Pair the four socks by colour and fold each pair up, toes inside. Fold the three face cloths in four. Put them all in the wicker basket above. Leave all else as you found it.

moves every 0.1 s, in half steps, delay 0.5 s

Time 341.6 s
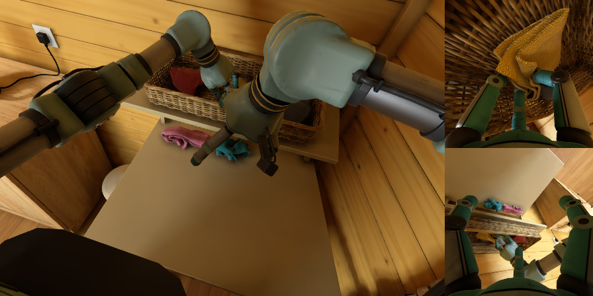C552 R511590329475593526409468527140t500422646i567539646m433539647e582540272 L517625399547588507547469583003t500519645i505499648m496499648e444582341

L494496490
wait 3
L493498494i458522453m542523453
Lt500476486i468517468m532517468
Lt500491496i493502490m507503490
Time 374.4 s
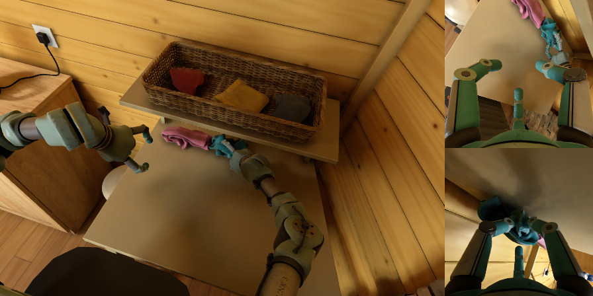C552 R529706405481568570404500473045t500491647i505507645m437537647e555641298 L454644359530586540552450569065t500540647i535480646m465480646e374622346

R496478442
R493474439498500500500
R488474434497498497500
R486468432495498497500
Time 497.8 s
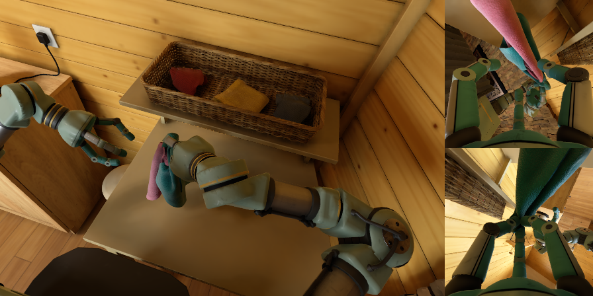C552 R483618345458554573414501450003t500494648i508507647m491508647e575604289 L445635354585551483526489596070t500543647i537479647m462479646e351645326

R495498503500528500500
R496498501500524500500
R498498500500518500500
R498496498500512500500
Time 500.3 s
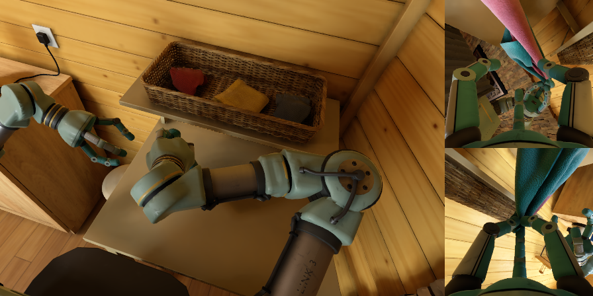C552 R481618348493554584400500491003t500494648i508506647m491508647e555584303 L445635354585551483526489596070t500543647i537479647m462479646e351645326

hold
hold
hold
hold
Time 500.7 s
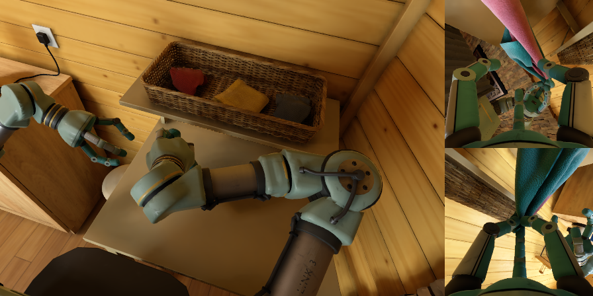C552 R481618348493554584400500491003t500494648i508506647m491508647e555584303 L445635354585550483526489596070t500543647i537479647m462479646e351645326

hold
hold
hold
hold
hold
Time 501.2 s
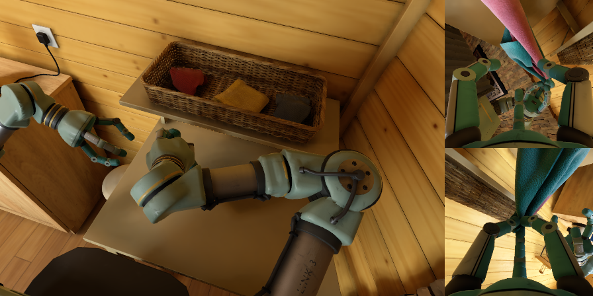C552 R481618348492554584400500491003t500494648i508506647m491508647e555584303 L445635354585550483526489596070t500543647i537479647m462479646e351645326

L505498497500498500500
L507498495500494498500
L513498495501488496500
L520498492501484496500
L526500491503478495500
L531500490504474493500
L535500489504468493500
L537500490504466491500
L539498488504464491500
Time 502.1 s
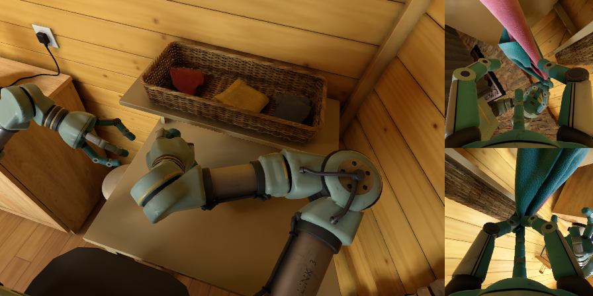C552 R481618348492554584400500491003t500494648i508506647m491508647e555584303 L446635354586550486522489597070t500543647i537479647m462479646e351646326

L537500490504466491500
L537500490504466491500
L535500489504468493500e538540496
L533500491504472493500e539538498
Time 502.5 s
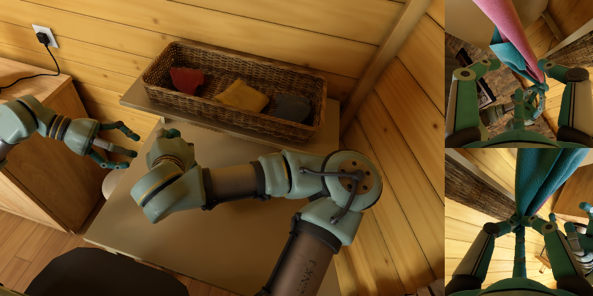C552 R481618348492554584400500491003t500494648i508506647m491508647e555584303 L451636353588547500507487599070t500543647i537479647m462479646e352650323

L529498490503476495500
L522498492503482495500
L516496493503486497500
hold
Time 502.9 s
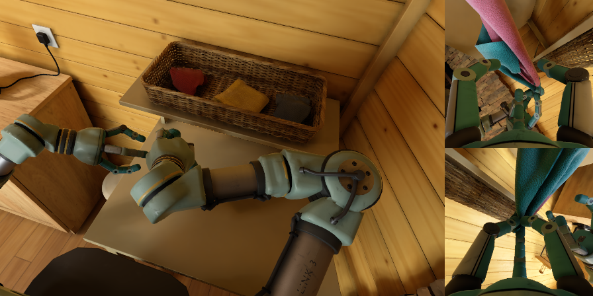C552 R481618348493554584400500491003t500494648i508506647m491508647e555584303 L458636352589542519486485598070t500543647i537479647m462479646e354655322

hold
hold
hold
hold
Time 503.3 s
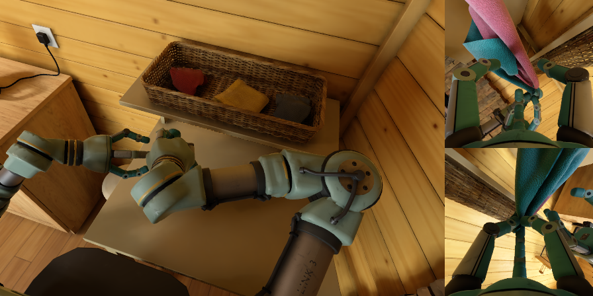C552 R481618348492554584400500491003t500494648i508506647m491508647e555584303 L462636352587538531473484595070t500543647i537479647m462479646e360660321

hold
hold
L503498497
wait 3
Lt500502500i491505500m510505500
Li487508501m512507501
Li487508500m512507501
Li488507499m513507500
hold
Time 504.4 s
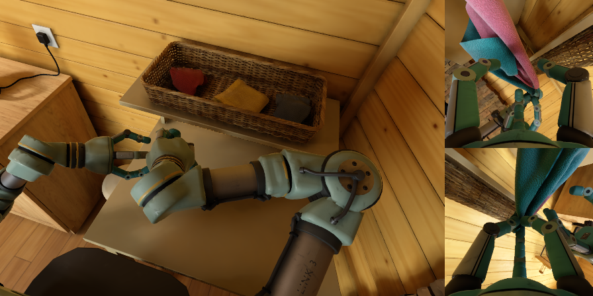C552 R481618348492554584400500491003t500494648i508506647m491508647e555584303 L463636352586538534470484594070t500543647i537479647m462479646e362661322

hold
hold
hold
hold
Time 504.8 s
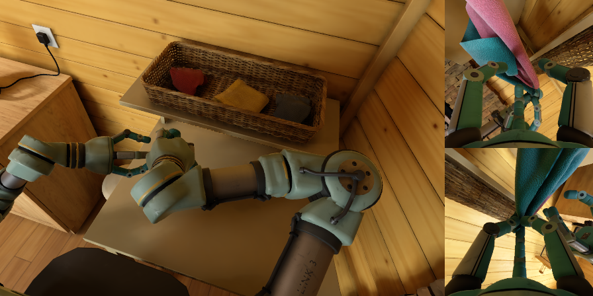C552 R481618348492554584400500491003t500494648i508506647m491508647e555584303 L463636352586538534470484594053t500545646i525486647m474485647e362661322

L502492500500506502500
L503486503498514502500
L507476508497524503500
L510468512495534505500
L513460515494542507500
L515456516494546507500
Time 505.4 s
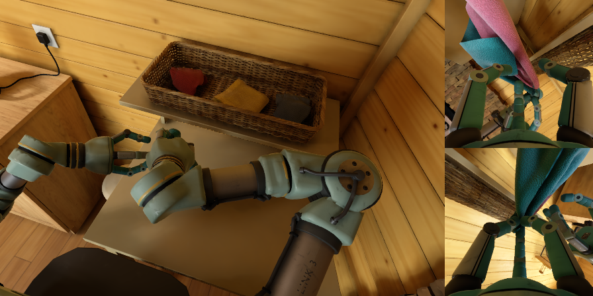C552 R481618348492554584400500491003t500494648i508506647m491508647e555584303 L463636352586538534470484594042t500545647i519489646m482489647e362661322

L515458514495544505500
L516462512495538505500
R501496496 L517474506497526503500
L520484502498516502500
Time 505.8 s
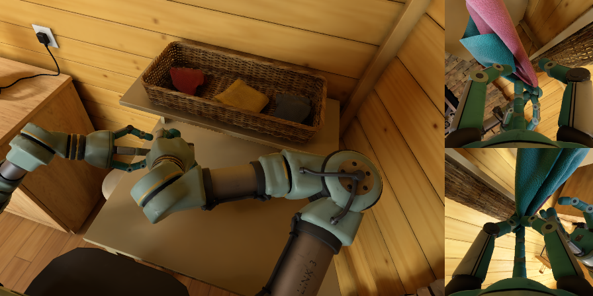C552 R481618348493554584400500491003t500494648i508506647m491508647e555584303 L464634353589540523481485597042t500545647i519489646m482489647e361657325

L521496498
L525502497e531510509
L528508496e532514505
L530512494e532516505
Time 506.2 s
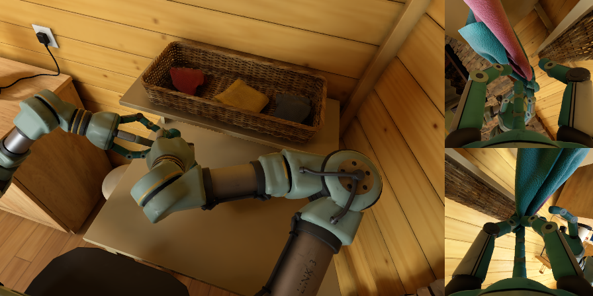C552 R481618348493554584400500491003t500494648i508506647m491508647e555584303 L466628355590543499506488599042t500545647i519489646m482489647e364647333

L530512494e530518502
L528514494e526514504
L522510494e522510503
L515508495e516508501
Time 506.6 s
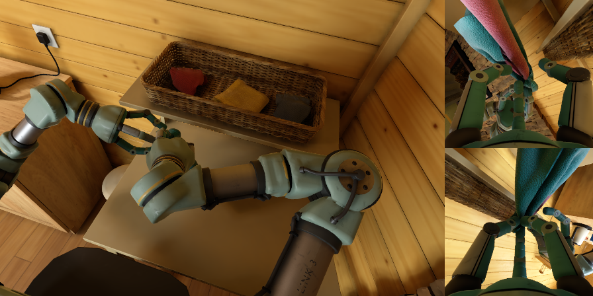C552 R481618348493554584400500491003t500494648i508506647m491508647e555583303 L469626355590544492514489598042t500545647i519489646m482489647e368645336

L509502496
Lm499500500
hold
hold
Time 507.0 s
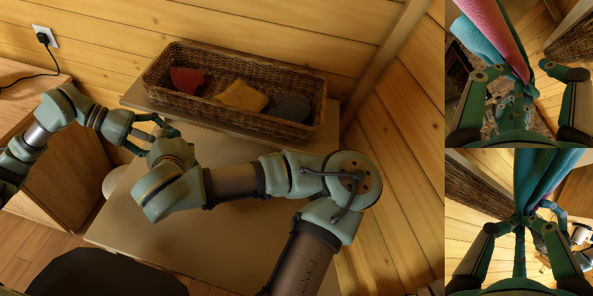C552 R481618348493554584400500491003t500494648i508506647m491508647e555583303 L474629355590544493514489598042t500545647i519489646m482489647e373648337

hold
hold
hold
hold
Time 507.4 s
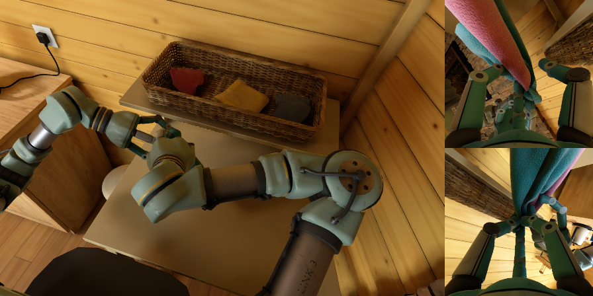C552 R481618348493554584400501491003t500494648i508506647m491508647e555583303 L476630355590544493514489598041t500545647i519489646m484490646e374649337

hold
hold
hold
hold
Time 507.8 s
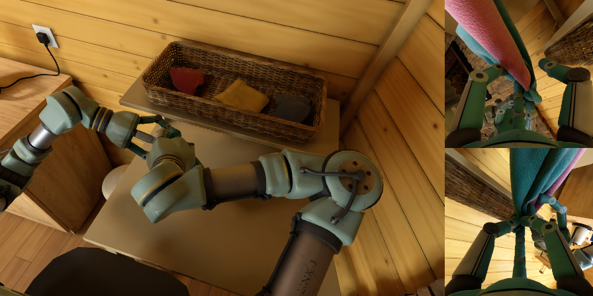C552 R481618348493554584400501491003t500494648i508506647m491508647e555583303 L476630355590544493514489598041t500545647i519489646m484490646e374649337

hold
hold
hold
hold
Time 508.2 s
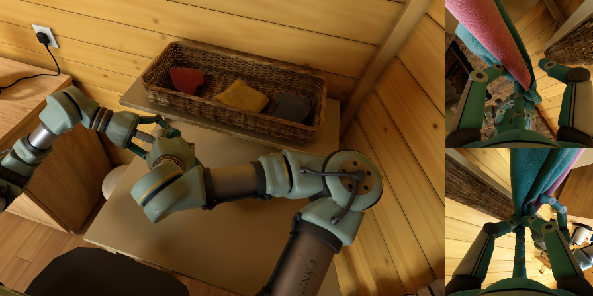C552 R481618348493554584400501491003t500494648i508506647m491508647e555583303 L476630355590544493514489598041t500545647i519489646m484490646e374649337

hold
hold
hold
hold
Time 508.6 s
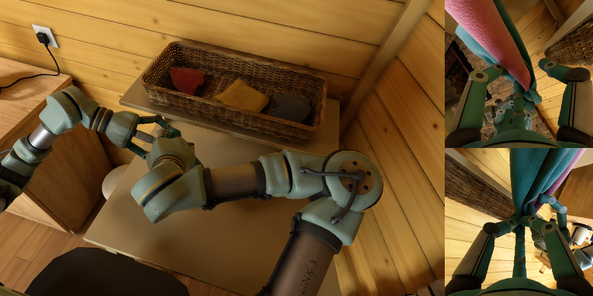C552 R481618348493554584400501491003t500494648i508506647m491508647e555583303 L476630355590544493514489598041t500545647i519489646m484490646e374649337

hold
hold
hold
hold
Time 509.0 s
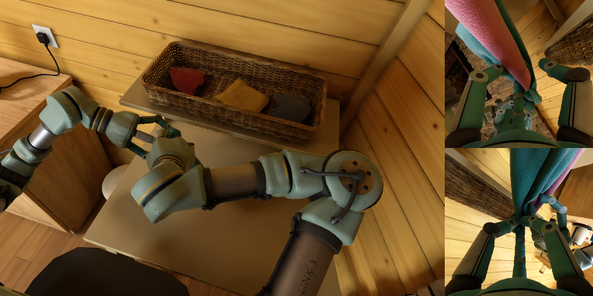C552 R481618348493554584400501491003t500494648i508506647m491508647e555583303 L476630355590544493514489598041t500545647i519489646m484490646e374649337

hold
hold
hold
hold
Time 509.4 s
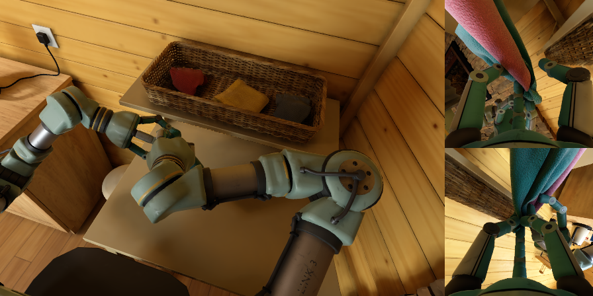C552 R481618348493554584400501491003t500494648i508506647m491508647e555583303 L476630355590544493514489598041t500545647i519489646m484490646e374649337

hold
hold
Lt500495500i496502500m502502501
hold
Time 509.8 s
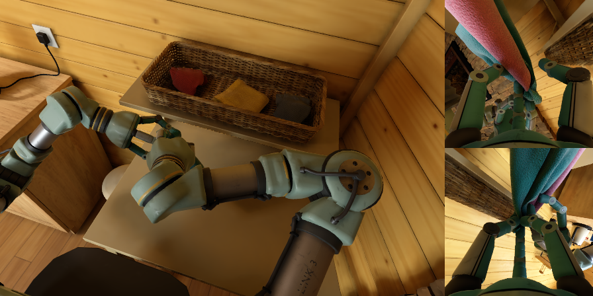C552 R481618348493554584400501491003t500494648i508506647m491508647e555583303 L476630355590544493514489598041t500545647i519489646m484490646e374649337

Lt500495500i496502500m503503500
Lt500495500i496502500m504503500
Lt500495500i496502500m504503500
Lt500495500i496502500m504503500
Lt500495500i496502500m504503500
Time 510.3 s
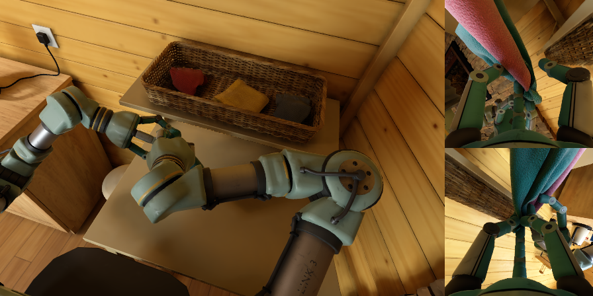C552 R481618348493554584400501491003t500494648i508506647m491508647e555583303 L476630355590544493514489598039t500544647i518490646m485490646e374649337

Lt500495500i496503500m505503500
Lt500495500i495503500m505503500
Lt500495500i495503500m505503499
Lt500495500i494503499m506503499
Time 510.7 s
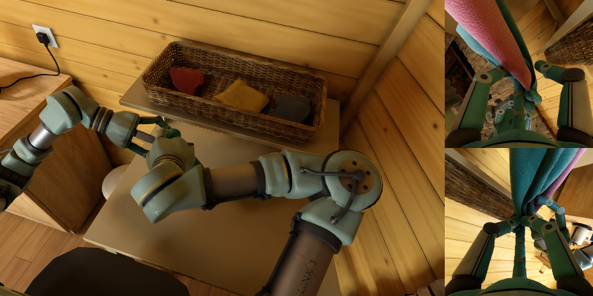C552 R481618348493554584400500491003t500494648i508506647m491508647e555583303 L476630355590544493513489598028t500537647i513492647m488493647e374649337

Lt500495500i493503499m507503499
Lt500495500i492503498m508503498
Lt500495500i491503498m504501498
Lt500495500i495501497
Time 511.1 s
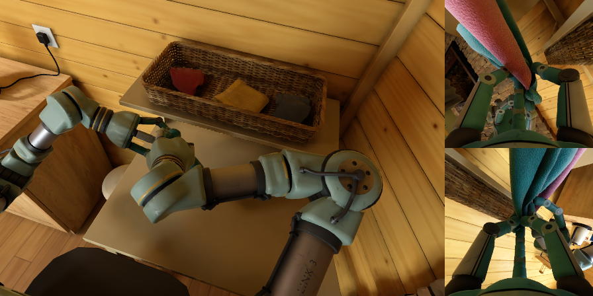C552 R481618348493554584400500491003t500494648i508506647m491508647e555583303 L476630355590544493513489598018t500531647i510495647m492496648e374649337

Lt500494500
Lt500494500
Lt500494500
Lt500494499
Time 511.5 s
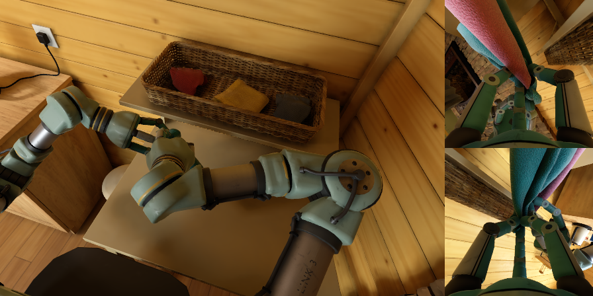C552 R481618348493554584400500491003t500494648i508506647m491508647e555583303 L476630355590544493513489599012t500525647i509497649m493498649e374649337

Lt500493499
Lt500493499
Lt500491496i486507492m514507492
Lt500478487i470517477m530517477
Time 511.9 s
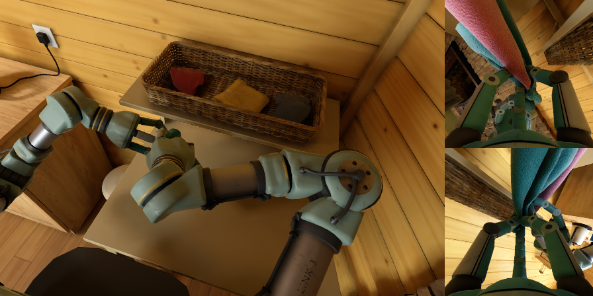C552 R481618348493554584400500491003t500494648i508506647m491508647e555583303 L476630355590544493513489599009t500519647i509497649m492497649e374649337

Lt500467477i459523459m541524458
Lt500465474i457524453m543524452
Li458524454m542524453
hold
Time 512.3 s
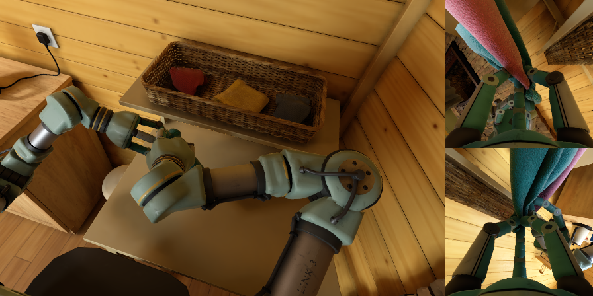C552 R481618348493554584400500491003t500494648i508506647m491508647e555583303 L476630355590544493513489599007t500516648i509495649m492496649e374649337

hold
hold
hold
hold
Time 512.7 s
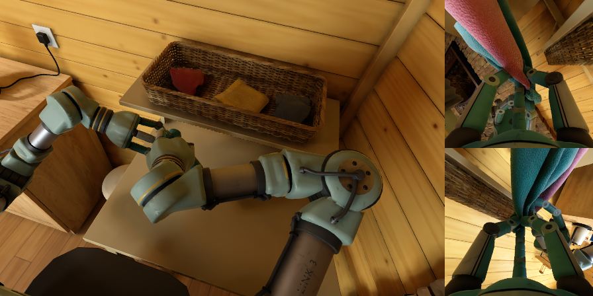C552 R481618348493554584400500491003t500494648i508506647m491508647e555583303 L476630355590544493513489599003t500514647i507497648m494497648e374649337

hold
hold
hold
hold
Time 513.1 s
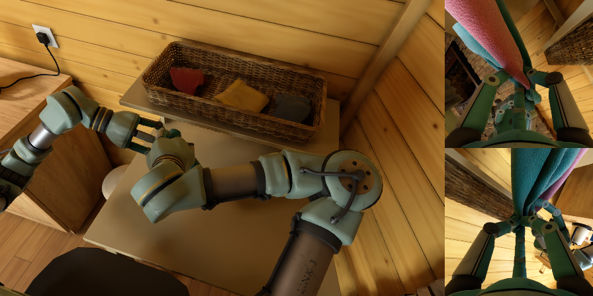C552 R481618348493554584400500491003t500494648i508506647m491508647e555583303 L476630355590544493513489598003t500513647i507497648m494498648e374649337

hold
hold
hold
R501498496502498500500
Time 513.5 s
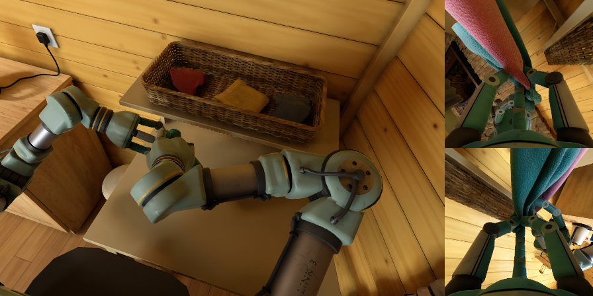C552 R481618348493554584400500491003t500494648i508506647m491508647e555583303 L476630355590544493513489598003t500513647i507497647m494498648e374649337

R501498496502494500500
R503500497502490500500 L498498498500502502500
R503500497502484502500 L495496497498504502500
R505502497502478502500 L492496498496506501500
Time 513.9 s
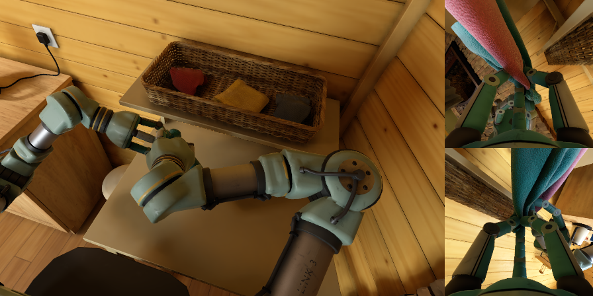C552 R481618348493554584400500491003t500494648i508506647m491508647e555583303 L476630355590544493513489598002t500513647i507497647m494498648e374649337

R505504495503474503500 L490496498496506499500
R507504495503468503500 L490496498496506499500i458523455
R507506495503466503500 L488496497496506499500
R507506495503462503500 L488494497494508501500
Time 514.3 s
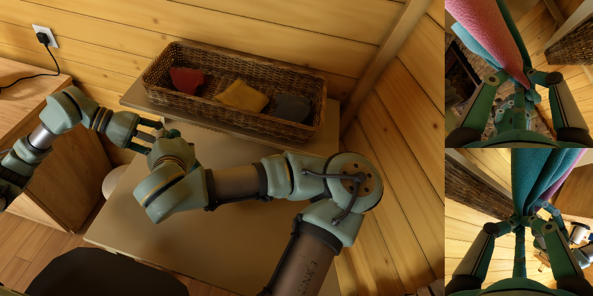C552 R481618348490553584401500488003t500494648i508506647m491508647e556585302 L476630355589544492514489598003t500514647i507497647m494498648e374649337

R507506495503460503500 L486494499494510501500
R507506497505456503500 L486494499494510501500
R507508497505454503500e549570445 L484496499494510501500
R507508497505454503500e542562448 L484496499494510501500
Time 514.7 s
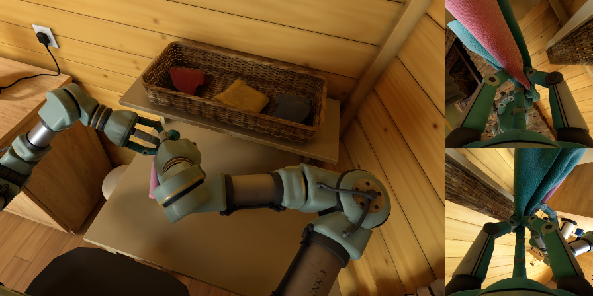C552 R482619348478552583403499475003t500494648i508506647m491508647e564594299 L474630355589544488517491598002t500513647i507497647m494498648e373648337

R507508495505454503500 L484494499492510500500
R507506497505454503500 L484494499492508500500
R505506497505456503500 L484496499494508501500
R505506497505458503500 L486496499494508499500
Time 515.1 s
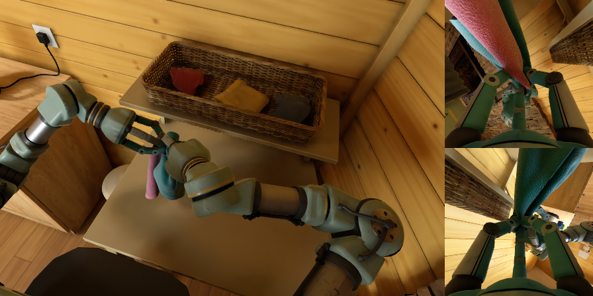C552 R482620347460551576411498454003t500494648i508507647m491508647e573605291 L472629355588544483522495597002t500513647i507497647m494498648e372647337

R505504497503460503500 L486496499494508499500
R504504499503464503500 L488496497494508499500
R504502499504468501500 L488496497496506501500
R504504499504472501500 L490496498496506501500
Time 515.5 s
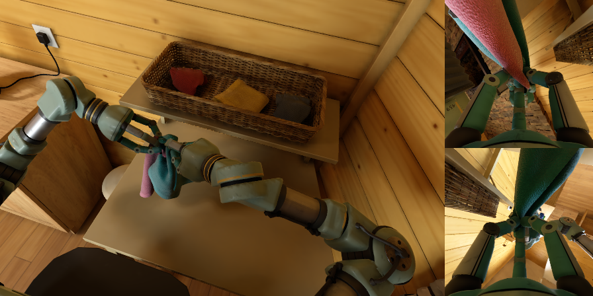C552 R483622347440548564426498433003t500494648i508507647m491508647e580614283 L469629354587543476527499596003t500513646i507496647m494498648e371645337

R503504497504476501500 L490496498
R503502497504482501500 L492496498498504500500
R501498496502488500500 L494496499498504500500
hold
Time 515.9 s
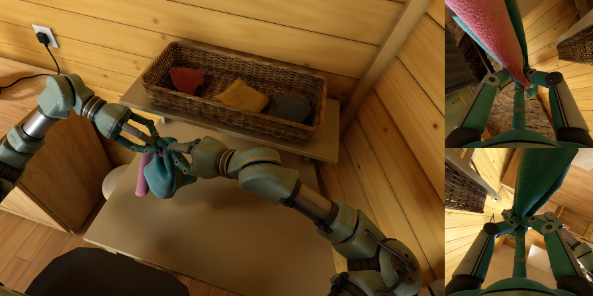C552 R483624347426546550443498418003t500494648i507507647m491508647e582616279 L467628354586541471531502595003t500513646i507496648m494498648e371645337

R501498496500496500500
R501498496
hold
hold
